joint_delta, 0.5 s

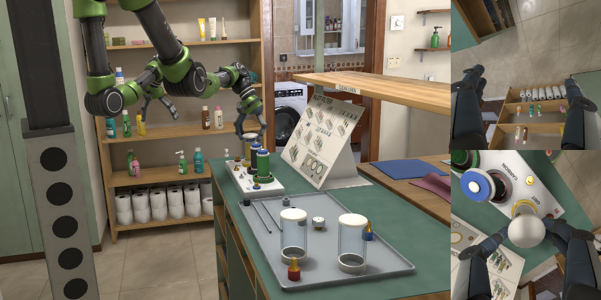R joints -37 31 62 -37 -96 -88, 567 75 1004, -4 4 -100, -53 85 5, 50, tips 0 -34 145, 12 33 147, -12 33 147. L joints 32 -6 120 -41 -113 -83, 344 462 1051, 17 10 -98, -78 62 -7, 126, tips 0 75 145, 12 -74 147, -12 -74 147. Torso joints 806. Base. Camera -161 -1171 1345, 43 86 -26, 89 -46 -5

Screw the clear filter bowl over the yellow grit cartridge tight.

R503485572494452469512t500493500i500507500m500507500 B500500500
